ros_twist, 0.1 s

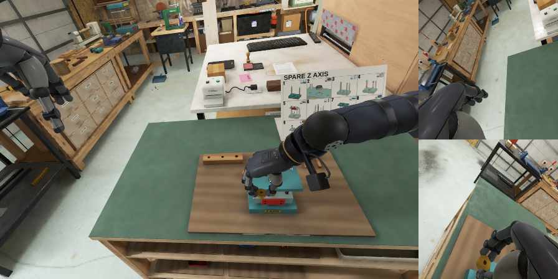R 419 -102 204, 0 0 -100, 65 76 0, 17, tips 15 30 124, 24 63 125, 6 61 125, -10 43 56, -22 42 51. L 584 222 497, 0 0 -100, -100 0 0, 96, tips 15 12 123, 21 -106 124, 4 -106 125, -13 -107 122, -28 -104 102. Base. Camera 188 97 646, 72 -26 -64, -44 -89 -13

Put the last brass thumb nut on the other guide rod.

right_twist: {linear: {x: 0.037, y: -0.219, z: 0.001}, angular: {x: -0.02, y: 0.04, z: 0.53}}
right_gripper: {position: 0.002}
right_thumb: {thumb_x: 0.000, thumb_y: 0.000, thumb_z: 0.000}
right_index: {index_x: 0.000, index_y: 0.000, index_z: 0.000}
right_middle: {middle_x: 0.000, middle_y: 0.000, middle_z: 0.000}
right_ring: {ring_x: 0.000, ring_y: 0.000, ring_z: 0.000}
right_little: {little_x: 0.000, little_y: 0.000, little_z: 0.000}
left_twist: {linear: {x: 0.000, y: 0.000, z: 0.000}, angular: {x: 0.00, y: 0.00, z: 0.00}}
left_gripper: {position: 0.096}
left_thumb: {thumb_x: 0.000, thumb_y: 0.000, thumb_z: 0.000}
left_index: {index_x: 0.000, index_y: 0.000, index_z: 0.000}
left_middle: {middle_x: 0.000, middle_y: 0.000, middle_z: 0.000}
left_ring: {ring_x: 0.000, ring_y: 0.000, ring_z: 0.000}
left_little: {little_x: 0.000, little_y: 0.000, little_z: 0.000}
cmd_vel: {linear: {x: 0.000, y: 0.000}, angular: {z: 0.00}}
